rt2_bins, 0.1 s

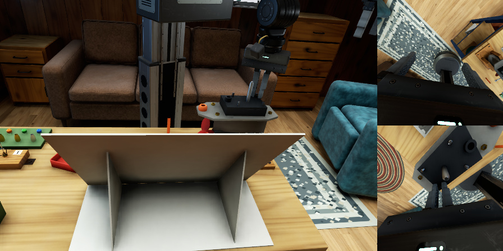R 532 -102 212, 0 0 -100, -86 -51 0, 9. L 608 281 369, 0 0 -100, 0 -100 0, 110. Base. Camera 899 -651 484, -64 55 -54, 60 79 8

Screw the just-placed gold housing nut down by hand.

0 128 128 128 128 128 83 254 128 128 128 128 128 128 0 128 128 128
